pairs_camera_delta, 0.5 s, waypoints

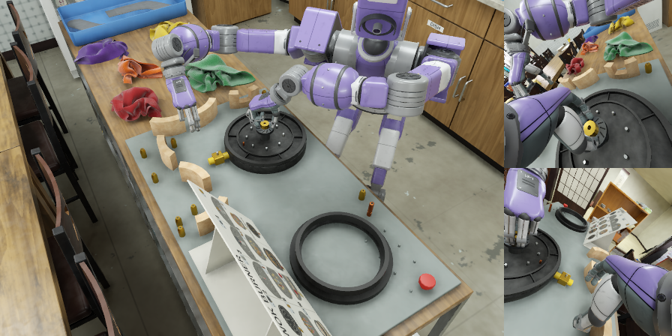R -186 -149 1286, 5 68 73, 33 68 -66, 68, tips 15 5 124, 24 88 126, 6 88 125, -10 40 66. L 40 -142 1319, 6 69 72, 91 27 -33, 33, tips 15 -22 124, 24 -71 125, 6 -70 125, -10 -41 61. Base. Camera 967, -4 -69 -73

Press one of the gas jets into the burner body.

R: position x=+0 y=+0 z=+0 grip=+1 thumb thumb_x=+0 thumb_y=+1 thumb_z=+0 index index_x=+0 index_y=+0 index_z=+0 middle middle_x=+0 middle_y=+0 middle_z=+0 ring ring_x=+0 ring_y=+0 ring_z=-1 | L: position x=+0 y=+0 z=-1 rotation rx=-2.0 ry=-32.1 rz=-33.8 grip=-26 thumb thumb_x=+0 thumb_y=-8 thumb_z=+1 index index_x=-1 index_y=+8 index_z=+0 middle middle_x=+0 middle_y=+6 middle_z=+0 ring ring_x=+0 ring_y=+0 ring_z=+5 | base forward=+0 left=+0 turn_left=+0.0
